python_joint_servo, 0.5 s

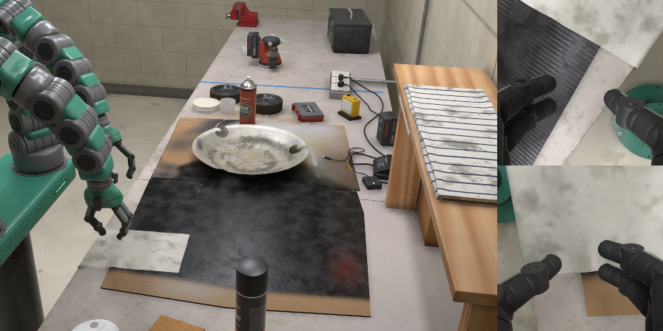R joints 7 3 11 30 -18 17 1, 475 -259 86, 6 13 -99, 100 -2 6, 32, tips 0 -25 145, 12 24 147, -12 24 146. L joints -35 -1 -13 33 43 11 35, 432 -64 136, 36 -20 -91, -84 -50 -22, 41, tips 0 30 145, 12 -29 146, -12 -29 146. Camera 967 -1474 930, -11 88 -45, 99 13 3
right.servo_j([0.117, 0.048, 0.193, 0.521, -0.309, 0.296, 0.025])
right.gripper.move(0.032)
right.move_thumb(0.000, -0.025, 0.145)
right.move_index(0.012, 0.024, 0.147)
right.move_middle(-0.012, 0.024, 0.146)
left.servo_j([-0.603, -0.013, -0.235, 0.568, 0.755, 0.197, 0.615])
left.gripper.move(0.041)
left.move_thumb(0.000, 0.030, 0.145)
left.move_index(0.012, -0.029, 0.146)
left.move_middle(-0.012, -0.029, 0.146)

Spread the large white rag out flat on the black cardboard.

right.servo_j([-0.055, 0.115, 0.136, 0.443, -0.259, 0.320, 0.058])
right.move_index(0.012, 0.024, 0.146)
left.servo_j([-0.238, -0.018, -0.159, 0.536, 0.683, 0.249, 0.569])
left.gripper.move(0.042)
left.move_index(0.012, -0.028, 0.146)
left.move_middle(-0.012, -0.029, 0.147)
